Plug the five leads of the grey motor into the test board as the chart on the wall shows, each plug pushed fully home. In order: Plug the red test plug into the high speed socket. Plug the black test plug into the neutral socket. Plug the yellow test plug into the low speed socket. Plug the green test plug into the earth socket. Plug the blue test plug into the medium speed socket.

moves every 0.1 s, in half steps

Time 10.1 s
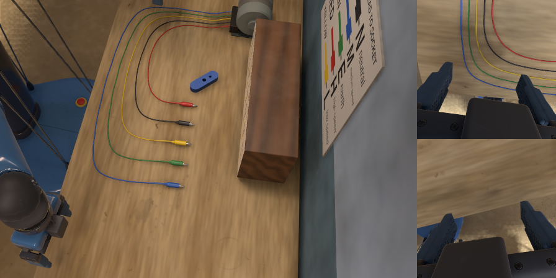C561 R428711302500600500478500402094e385666368 L474711479500600500478500402094e403678506

hold
B502501506
B508502520
B513503533
B514503536
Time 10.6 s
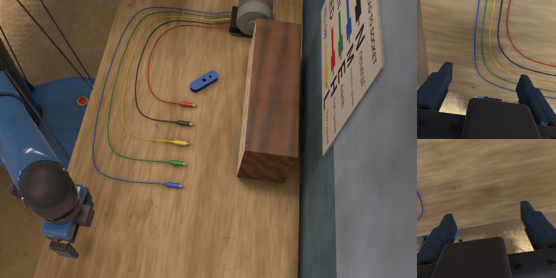C561 R443711308500600500485500401094e393666370 L476711487500600500485500401094e404678509

B510503527
hold
hold
hold
R492498497
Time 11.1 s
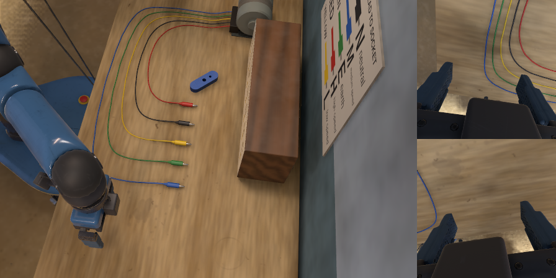C561 R450711312500600500488500401094e401666373 L477711492500600500488500401094e405678512

hold
hold
hold
hold
hold
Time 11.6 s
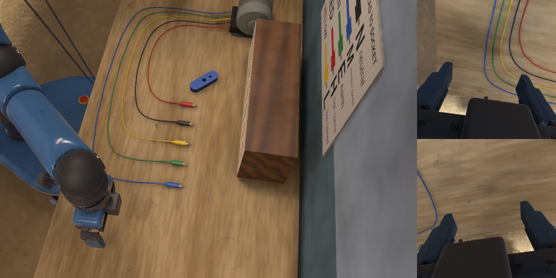C561 R451712312500600500488500401094e401666373 L478712492500600500488500401094e405678512

hold
R503494530499500494500
R512490563499500490500
R517488585499500488500
R518486597499500488500
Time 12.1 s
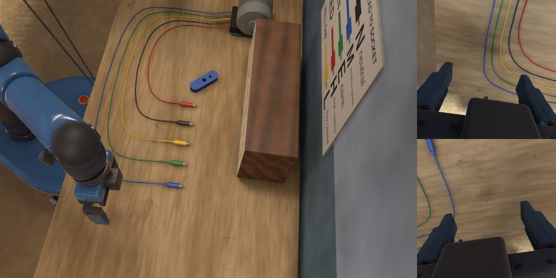C561 R453709326508600499488500401094e396671381 L478712492500600500488500401094e405678512

R516488603499500488500
R516490601499500488500
R516492599501500488500
R516492599501500488500
R518494601499500486500
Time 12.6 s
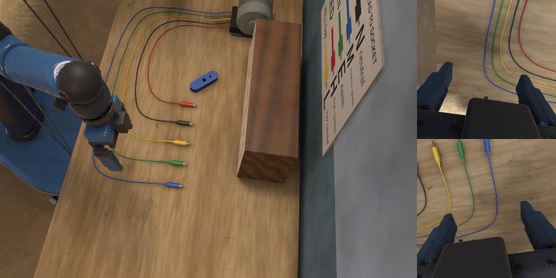C561 R458706354519598497488499401094e387678398 L478711492500600500488500401094e405678512

R518494603499500486500
R516494603501500488500
R518496601501498488500
R518498599501498488500
R518500595501500488500
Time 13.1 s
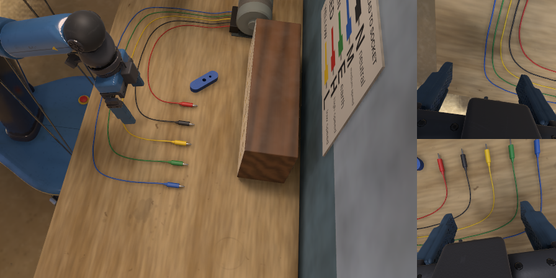C561 R463705382531595496488500401094e376680408 L478711492500600500488500401094e405678512

R514500579499500486500
R510500559499500488500
R507500529501500492500
R503500508
hold
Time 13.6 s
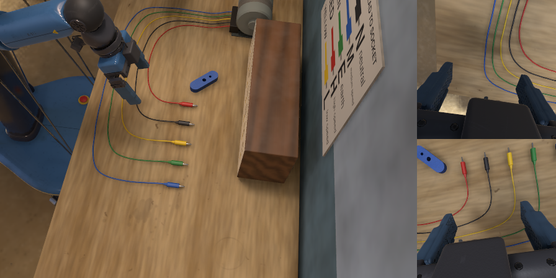C561 R465705393538593496488500401094e370681411 L478711492500600500488500401094e405678512

hold
R500500500
hold
R500500502
R502500502
hold
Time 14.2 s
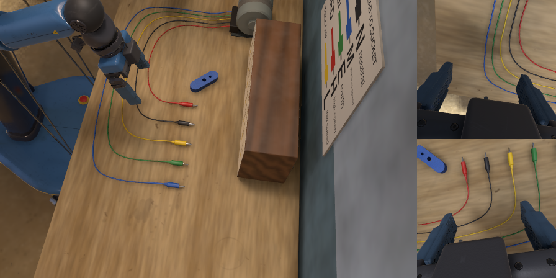C561 R465705393538593496488500401094e370681411 L478711492500600500488500401094e405678512

hold
hold
R519512508500500500460
R540528518500500500460
R555540525500500500460
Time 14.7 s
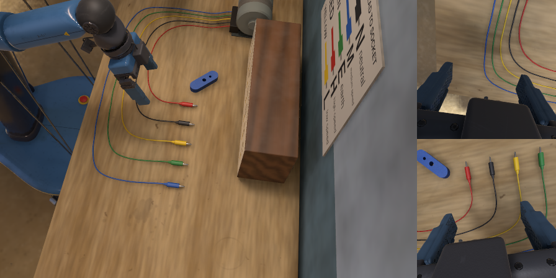C561 R471710396537593496488500401094e373681411 L478711492500600500488500401094e405678512

R561550528
R561558528500502500500
R555560527500502500460
R540552520500500500463
R527540513
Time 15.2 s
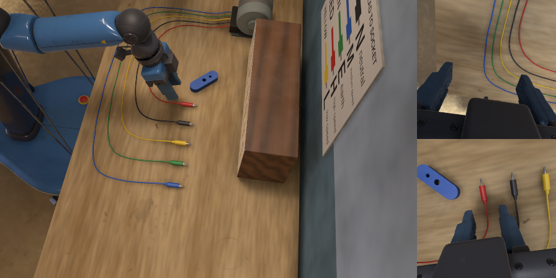C561 R485725402536593495487500401029e384680410 L478712492500600500488500401094e405678512

R515522507
hold
hold
R498500500
hold
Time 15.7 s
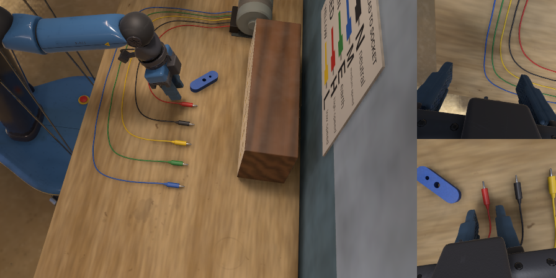C561 R486727403537593495487500401027e385679410 L478712492500600500488500401094e405678512

hold
R514528499
R528556497
R528558497
R520546498498502498500
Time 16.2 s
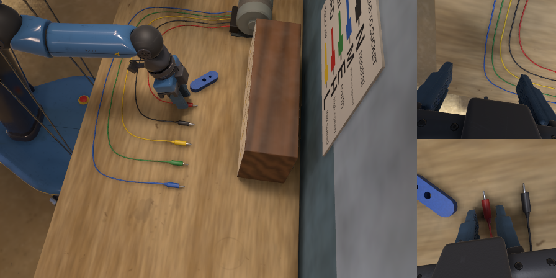C561 R491738402537593495487500401027e390678410 L478712492500600500488500401094e405678512

R508526499
R502506500
hold
R498500500500500500473
hold
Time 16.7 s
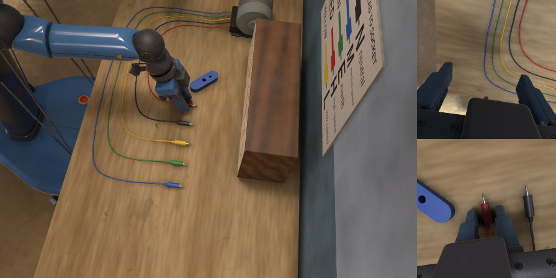C561 R492740402537593494486499401027e391678410 L478711492500600500488500401094e405678512

R500500500
hold
hold
hold
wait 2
R508470499
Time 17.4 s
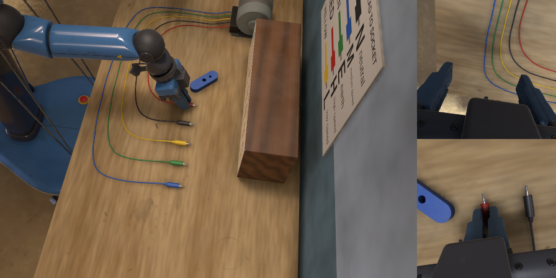C561 R492740402537593494486499401011e391678410 L478711492500600500488500401094e405678512

R522442500502498500500
R552444499
R580460498
R598480494
R598498492
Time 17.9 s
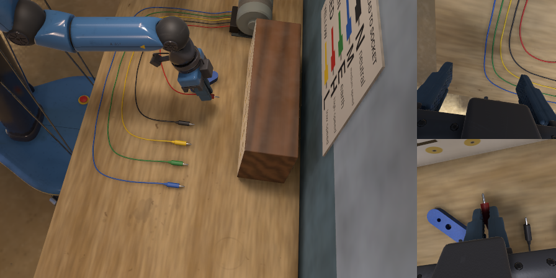C561 R509728402537593495487500401011e407672409 L478711492500600500488500401094e405678512

R578502492
R552500495
R524498498
hold
hold
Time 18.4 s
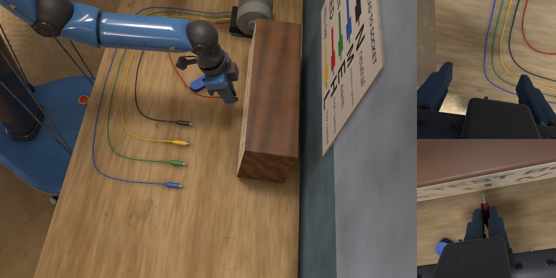C561 R521729400537593495487500401011e420665408 L478712492500600500488500401094e405678512

hold
hold
R502502500
R506502499
R508502499
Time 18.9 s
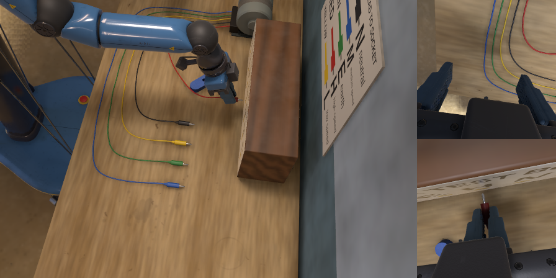C561 R522729400537593495487500401011e421665408 L478712492500600500488500401094e405678512

R508500499
R510498499
R512498499
R510500499
R512500499
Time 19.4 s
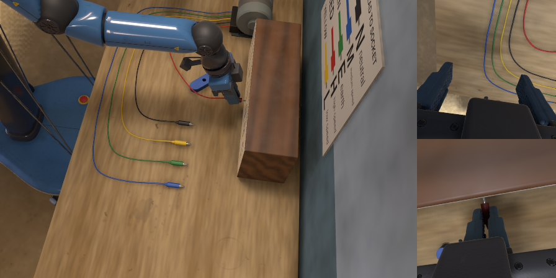C561 R524729400537593495487500401010e424662408 L478711492500600500488500401094e405678512

R514500499
R516500498
R516500498
R518500498
R522500496
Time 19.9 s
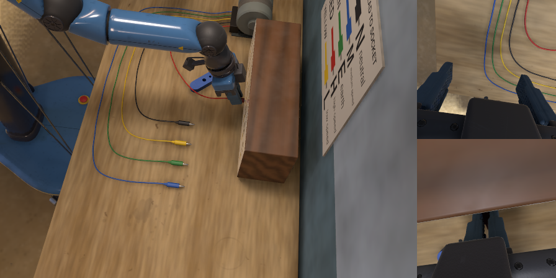C561 R526729400536593495487500401010e427660407 L477711492500600500488500401094e405678512

R524500496
R504502500500500500500
R504500500500500496500
hold
hold
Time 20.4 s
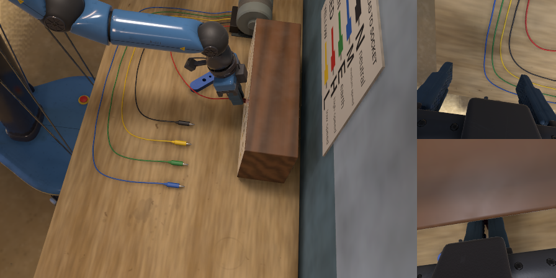C561 R527729400536593495487500401010e427660407 L478712492500600500488500401094e405678512

hold
hold
R500500502
R496500502
hold
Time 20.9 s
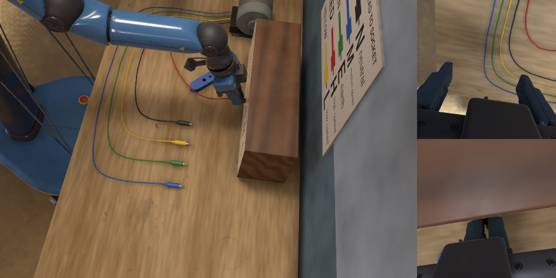C561 R527729400537593495487500401010e426661408 L478712492500600500488500401094e405678512

hold
hold
R496500502500500500516
hold
hold
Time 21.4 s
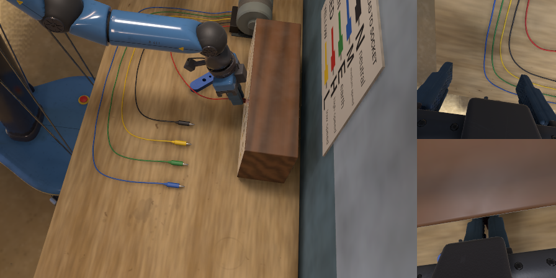C561 R526729400537593495487500401014e426661408 L478712492500600500488500401094e405678512

hold
R498498500
hold
R490488497
R469466495
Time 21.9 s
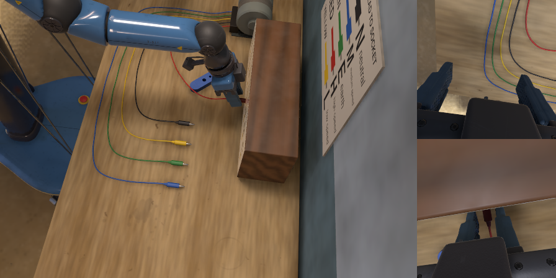C561 R525728400537593495487500401026e424662408 L478712492500600500488500401094e405678512

R443456490
R418460482
R403474476
R401488472
R402502470
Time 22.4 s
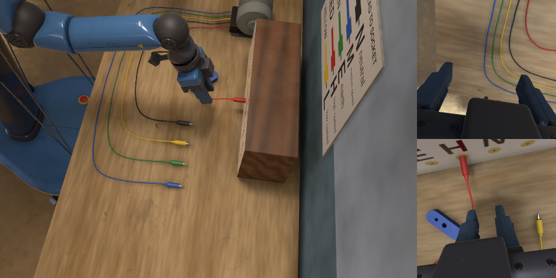C561 R503719395538593495487500401026e402674407 L478711492500600500488500401094e405678512

R404516470
R417530472
R442540480500500500500
R467534489
R485516495
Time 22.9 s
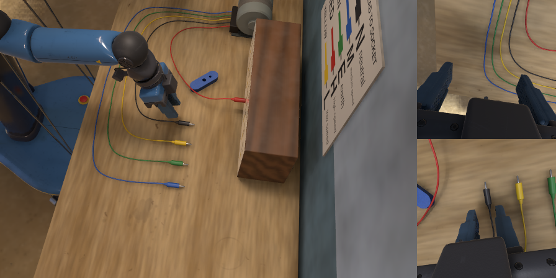C561 R484727389538593496487500401026e384679408 L478711492500600500488500401094e405678512

hold
hold
hold
hold
hold
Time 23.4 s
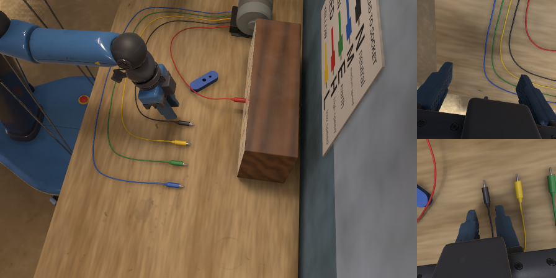C561 R484727388537593495487500401026e384679408 L478712492500600500488500401094e405678512

R498500500
R498500498
hold
hold
hold
R516526498
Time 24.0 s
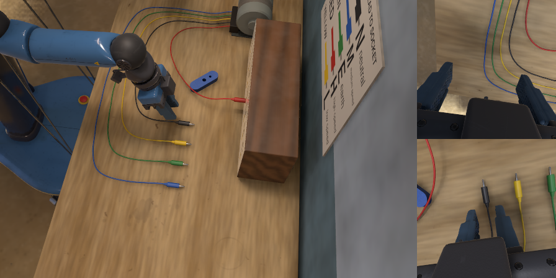C561 R484727388537593495487500401026e384680408 L478712492500600500488500401094e405678512

R532552497
R532556497
R522546498
R510526499
hold
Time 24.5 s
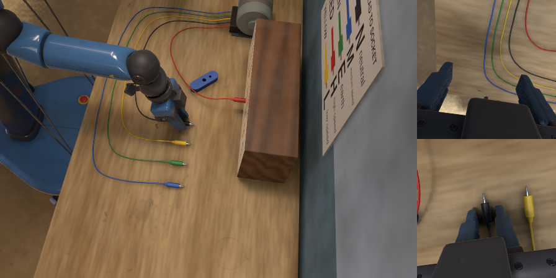C561 R490740387537593495487500401026e390678407 L478712492500600500488500401094e405678512

hold
R500498500500500500473
hold
hold
hold
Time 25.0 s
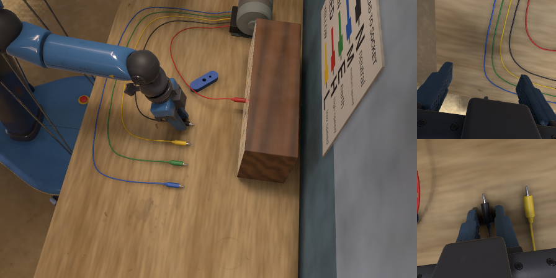C561 R490740388537593495487500401018e390678407 L478712492500600500488500401094e405678512

hold
R498498500
hold
hold
hold
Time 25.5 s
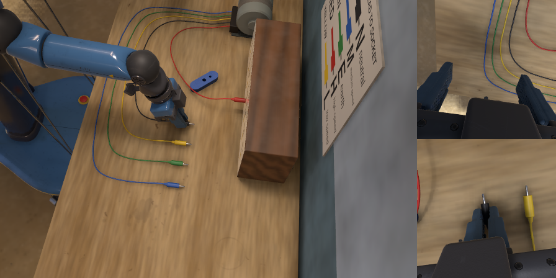C561 R490740388537593495487500401011e390678407 L478711492500600500488500401094e405678512

R510470501
R522442504
R553444505
R581462504
R597480500
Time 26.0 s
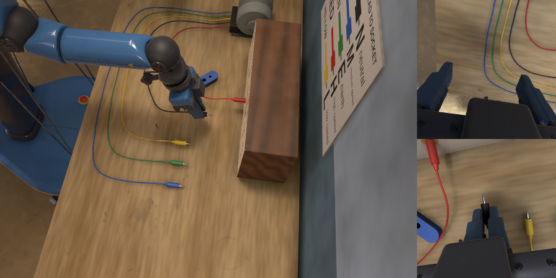C561 R504728388537593495487500401011e401675405 L478711492500600500488500401094e405678512

R596498496
R578502492498502500500
R554500493
R526498497
hold
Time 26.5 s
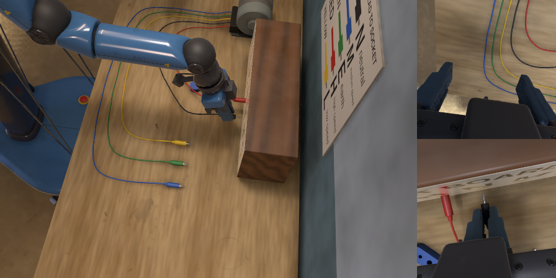C561 R520729387537593494486499401011e419665403 L478712492500600500488500401094e405678512

R498498500
hold
hold
hold
R502502500
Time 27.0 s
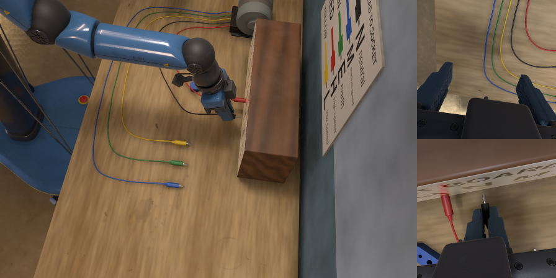C561 R519729387537593494486499401011e419665403 L478712492500600500488500401094e405678512

hold
hold
hold
R502498500
R506498499
R510498499
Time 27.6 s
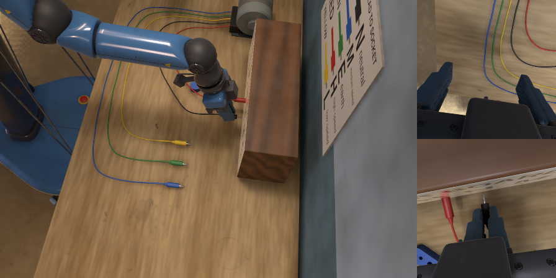C561 R521729387537593494486499401011e420664403 L478711492500600500488500401094e405678512

R510498499
R510498497
R510498497
R512498499
R514498499
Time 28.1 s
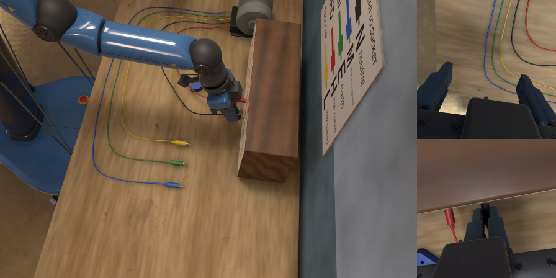C561 R523729387536593494486499401011e423662402 L478711492500600500488500401094e405678512

R514498497
R516498496
R518498496
R520498496
R522498496
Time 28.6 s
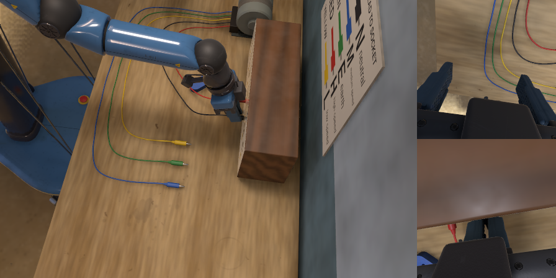C561 R525729386535593495486500401011e427659402 L477711492500600500488500401094e405678512

R522498496
R526498495
R530498495
R504500500500500496500
hold
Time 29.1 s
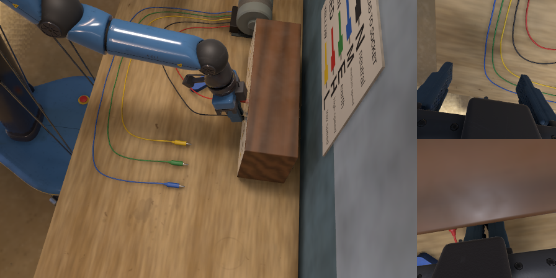C561 R525729386535593495486500401011e428658402 L478711492500600500488500401094e404678512

hold
hold
hold
hold
R498496500500500496500
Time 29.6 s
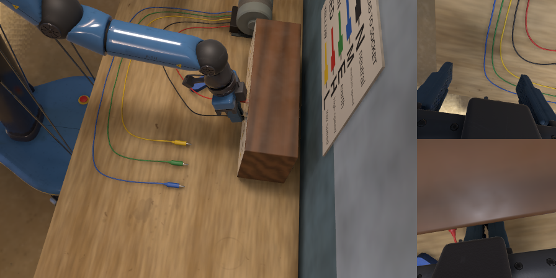C561 R525729386536593495486500401011e427659402 L478711492500600500488500401094e405678512

R494496501
hold
hold
hold
R496496500
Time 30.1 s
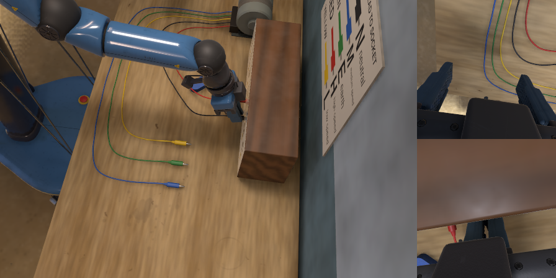C561 R525729386537593495486500401011e425661402 L478712492500600500488500401094e405678512

hold
hold
hold
R496496500500500500516
hold
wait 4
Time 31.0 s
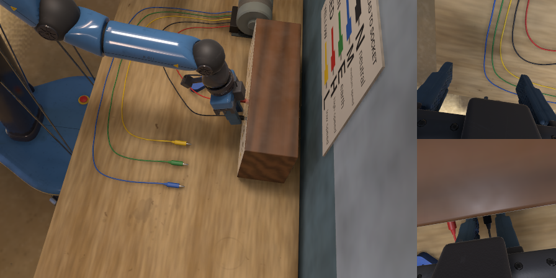C561 R525728386537593495486500401027e425661402 L478711492500600500488500401094e405678512

R490492499
R469472495
R445460490
R422460482
R405470473
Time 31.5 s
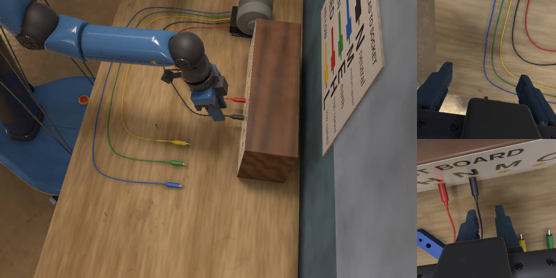C561 R511720383537593495487500401027e413669403 L478712492500600500488500401094e405678512

R398484470
R398500468
R402514466
R412528469
R435538476
